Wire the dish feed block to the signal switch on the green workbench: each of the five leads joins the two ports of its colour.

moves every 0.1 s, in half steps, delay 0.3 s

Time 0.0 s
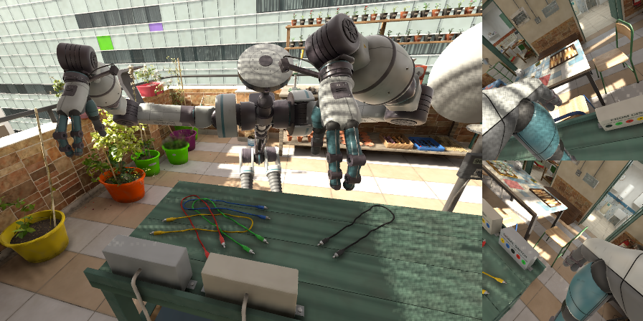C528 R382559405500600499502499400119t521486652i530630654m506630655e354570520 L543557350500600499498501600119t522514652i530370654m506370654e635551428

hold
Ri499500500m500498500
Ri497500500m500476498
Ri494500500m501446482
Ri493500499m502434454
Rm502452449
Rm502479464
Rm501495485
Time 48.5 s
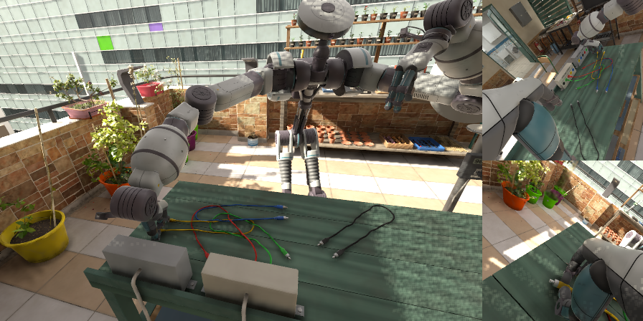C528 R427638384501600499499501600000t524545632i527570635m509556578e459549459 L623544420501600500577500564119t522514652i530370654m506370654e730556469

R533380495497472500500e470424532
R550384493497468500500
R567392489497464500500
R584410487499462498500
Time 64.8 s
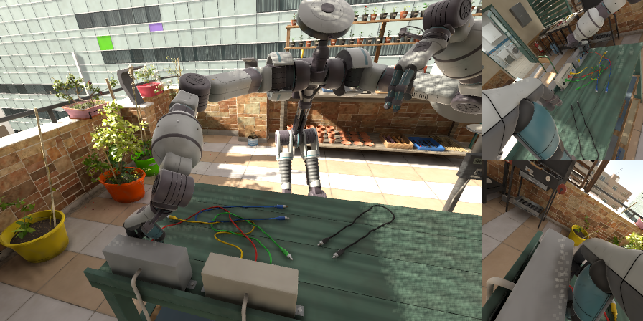C528 R427631361500600495406501535000t520547632i527571636m509556578e454540463 L623544421501600500577500564119t522514652i530370654m506370654e730556469

hold
R503500500t504518490i504481488
R503500500t501507497i501493497
R502498499t500499500i500499500
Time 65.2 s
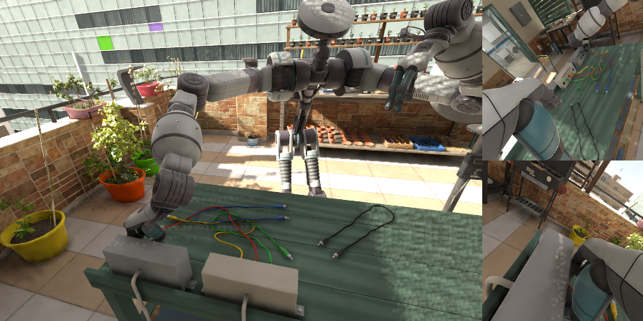C528 R428631361500600495406501534000t522546632i527570636m509556578e453540464 L623544420501600500577500564119t522514652i530370654m506370654e730556469

Ri500501500
R502498499t500500499
R500498497t500500499i500501499
R499496498t500498499i499502499
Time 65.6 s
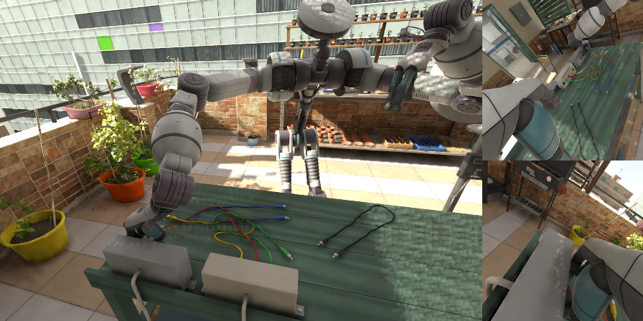C528 R428631361500600495406501534000t521545633i527571636m509556578e453540464 L623544420501600500577500564119t522514652i530370654m506370654e730556469

R500494500t501493501i499507499m500499504
R501486504t502492501m500498509
R502476506t502495501m500498509
R506456510500498500500i500501500m500499509
R515436517500492500500t501500500m500500506
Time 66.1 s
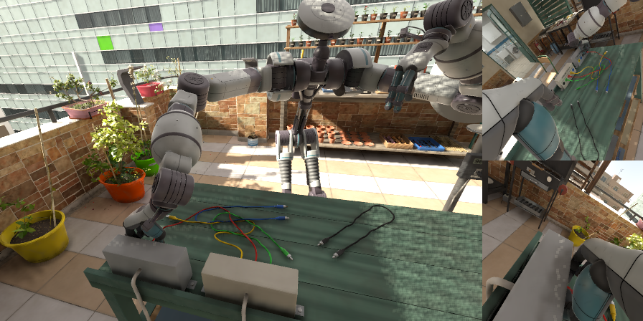C528 R427630361500600495406501534003t521542632i526575636m509556579e453539464 L623544420501600500577500564119t522514652i530370654m506370654e730556469

R537420526500480500500
R560414535502466499500e455452564
R582424539502454499500m500500501
R596440543503446500500
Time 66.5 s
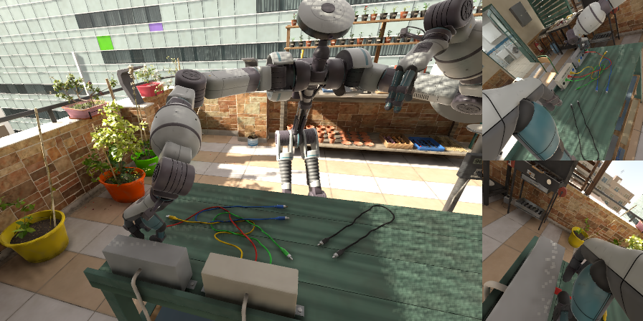C528 R430620363500600495405501531009t524537633i526579635m509554591e447534471 L623544420501600500577500564119t522514652i530370654m506370654e730556469

R606464542504440499500
R608474538504438499500
R607486537503436497500
R607492537502434499500e475504544
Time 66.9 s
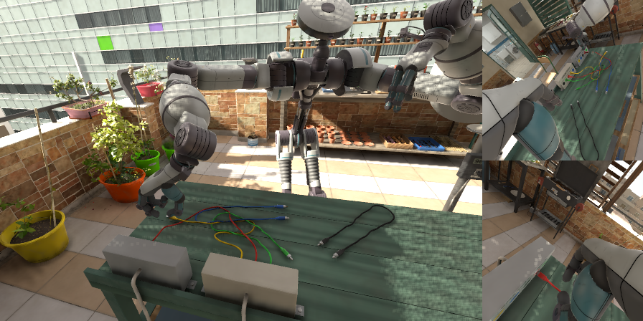C528 R447605372500600496400500498009t524537633i526579635m509554593e439528484 L623544420500600500577500564119t522514652i530370654m506370654e730556469

R607498537502434499500e479504540
R608500535503432497500e482506534
R607506534503432497500e484508530
R607510534502432499500e487508527
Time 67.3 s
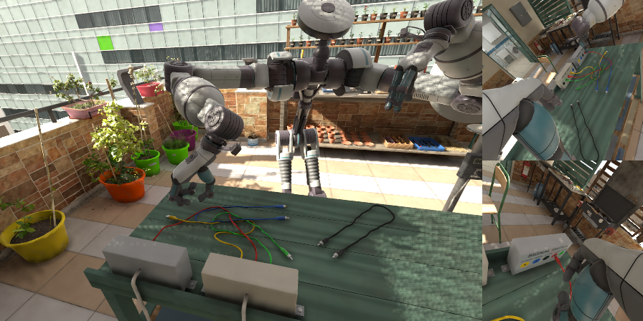C528 R468602380500600497411499455009t524537633i526579635m509554593e434528493 L623544420500600500577500564119t522514652i530370654m506370654e730556469

R607516534500434497500e489508521
R608524535500434497500e493508514
R607532537502436499500
R607542537502438499500
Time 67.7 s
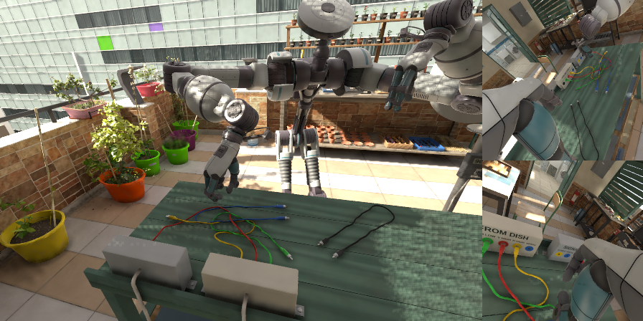C528 R489603387500600498441499420009t524537633i526579635m509554593e431530498 L623544420501600500577500564119t522514652i530370654m506370654e730556469

R600560535500444497500
R589572531500450497500
R566576524500462497500e512508474
R547570517500472497500e511514477
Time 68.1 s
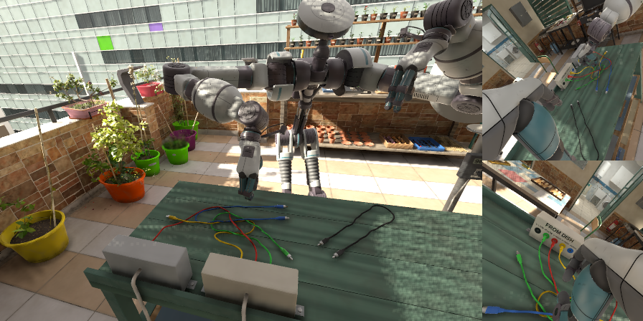C528 R511609394500600499480498402009t524537633i526579635m509554593e432532497 L623544420501600500577500564119t522514652i530370654m506370654e730556469

R528554510e505526488
R514534507502494499500e502524493
R504516502
R501510502
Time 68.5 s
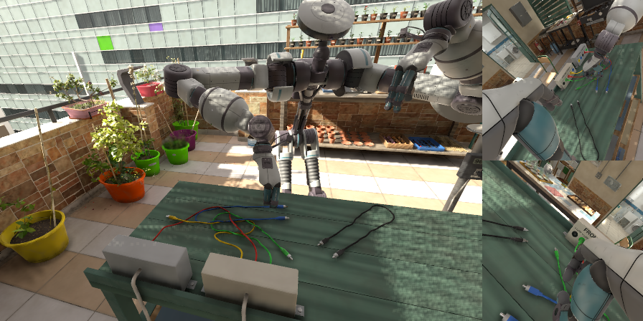C528 R523623399500600499504499400009t524537633i526579635m509554593e433535493 L623544420501600500577500564119t522514652i530370654m506370654e729557468

hold
hold
hold
R509512498
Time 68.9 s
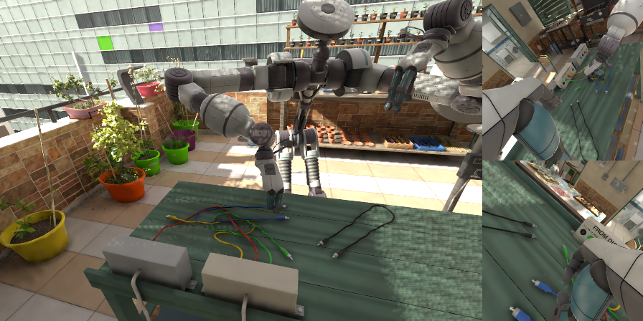C528 R524626399501600499505499400009t524537633i526579635m509554593e434536492 L623544420501600500577500564119t522514652i530370654m506370654e730556468

R517526495
R526548493500498500500
R527560492
R519558494
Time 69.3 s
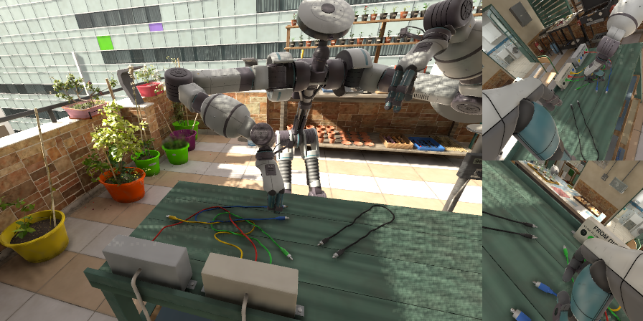C528 R526629399501600499505499400009t524537633i526579635m509554593e435537490 L623544420501600500577500564119t522514652i530370654m506370654e730556468

R509544498
R503528500
R501514502
R500504500
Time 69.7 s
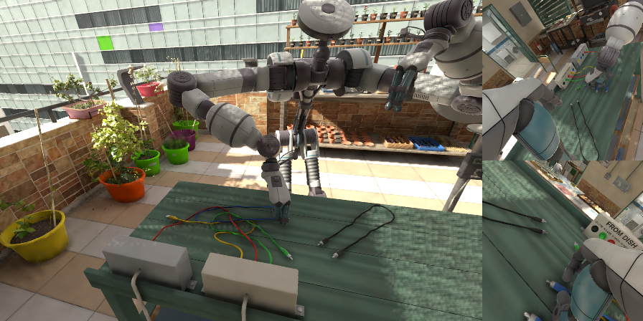C528 R530639397501600499506499400009t524537633i526579635m509554593e438540483 L623544420501600500577499564119t522514652i530370654m506370654e730556468

hold
hold
Rt500503500i500497500
Rt500505500i500495500
hold
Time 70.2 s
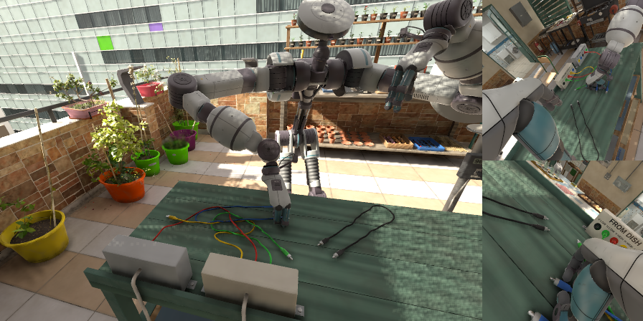C528 R530641397501600499506499400009t524537633i526579635m509554593e438541483 L623544420501600500577500564119t522514652i530370654m506370654e730556468

Ri500495500
Rt500502500i500495500
Rt500502500
Rt501502498i501497498
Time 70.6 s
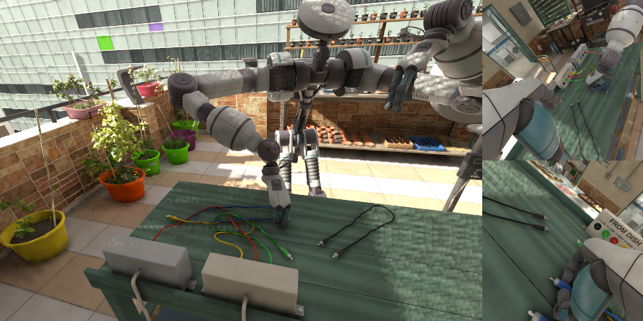C528 R530641397501600499506499400002t524542633i527574635m509554593e438541483 L623544420501600500577500564119t522514652i530370654m506370654e730556468

Rt502512493i502489493m500500497
Rt503521488i504481488m500499496
Rt503523488i504479487
Rt504523488i505479487m500500496
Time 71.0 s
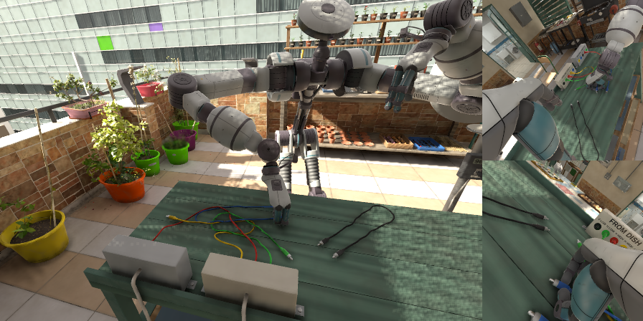C528 R530641397501600499506499400000t524543632i527571634m509554592e438541483 L623544420501600500577500564119t522514652i530370654m506370654e730556468

Ri504478487m500500496
Rm500500496
Rm500500496
hold
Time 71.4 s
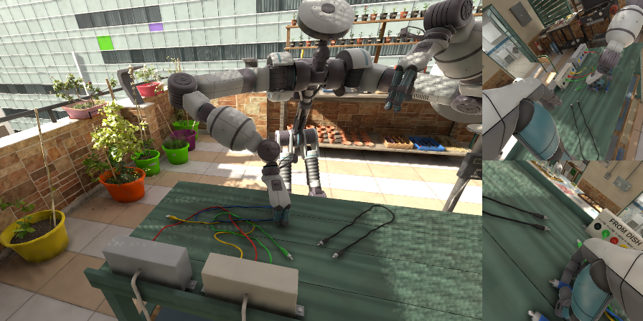C528 R530641397501600499506499400000t523545631i527570634m509554587e438541483 L623544420501600500577500564119t522514652i530370654m506370654e730556468

Rm500500496
R500498500
R500494500
R499484498m500502498
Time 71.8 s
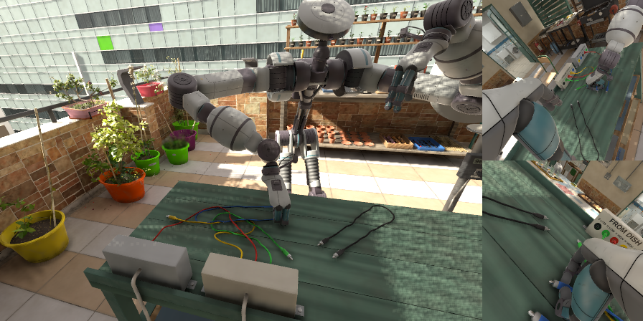C528 R530641397501600499506499400000t523545632i528570635m509554583e438541483 L623544420501600500577500564119t522514652i530370654m506370654e730556468

R499470498502502499500
R496446495502514499500e497474505
R493426495502528499500
R489416491503544500500
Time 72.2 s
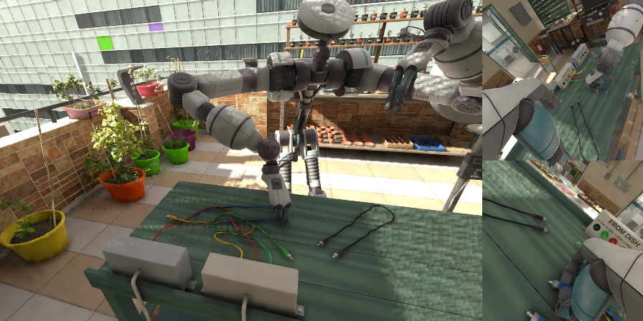C528 R530639397501600499506499400000t523545632i528570635m509555579e438541483 L623544420501600500577500564119t522514652i530370654m506370654e730556468

R485422489506558500500
R479428482506566500500
R473438478506568500500e524472463
R463448474506568500500e526472463 Le500500500
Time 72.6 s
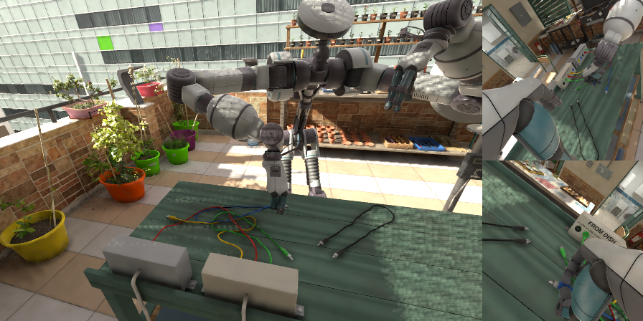C528 R528625396502600500484501401000t523545632i528570635m509555579e438536484 L623544420501600500577499564119t522514652i530370654m506370654e730556469

R458460470504568502500e528476462
R453470467503568500500
R450490470504568499500
R448498465504568499500
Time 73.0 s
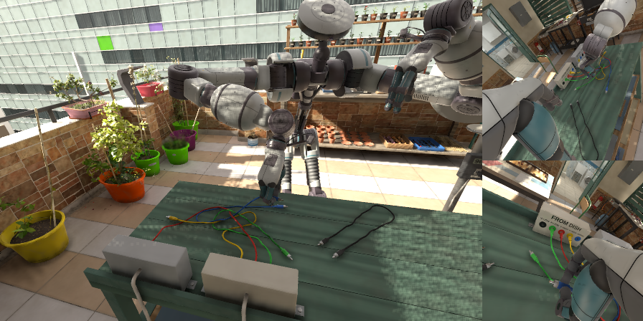C528 R521612391506600502436505423000t523545632i528570635m509555579e443530477 L623544420501600500577500564119t522514652i530370654m506370654e730556469

R449504463502568499500
R449514463502568499500e528502465
R450522464502568499500e531508462
R453532462500566497500e532516461
